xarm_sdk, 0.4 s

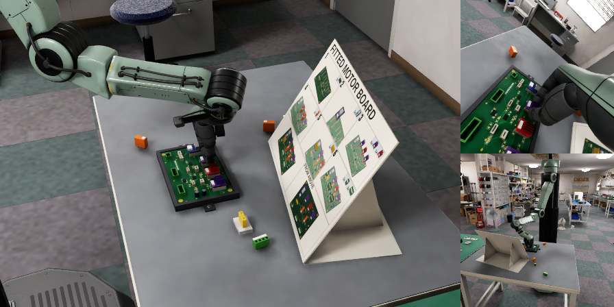R 492 -163 41, 1 3 -100, 8 100 3, 5, tips 19 39 149, 21 72 151, 8 54 76, -14 52 68. Base. Camera 160 -1238 819, 28 77 -57, 93 -36 -4
arm.set_servo_cartesian([492.5, -162.9, 41.1, 178.5, 0.5, 175.5])
arm.set_gripper_position(36)
arm.move_thumb(19.4, 38.8, 148.9)
arm.move_index(21.3, 71.8, 150.5)
arm.move_middle(8.5, 53.7, 76.0)
arm.move_ring(-13.6, 51.5, 67.7)
base.move(0.0, 0.0, 0.0)

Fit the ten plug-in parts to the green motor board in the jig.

arm.set_servo_cartesian([470.4, -141.2, 78.2, 178.8, -1.9, 168.5])
arm.set_gripper_position(90)
arm.move_thumb(19.3, 33.4, 148.9)
arm.move_index(20.4, 77.9, 149.9)
arm.move_middle(8.5, 53.7, 77.5)
arm.move_ring(-13.6, 50.5, 70.7)
base.move(-0.1, 0.0, 0.0)
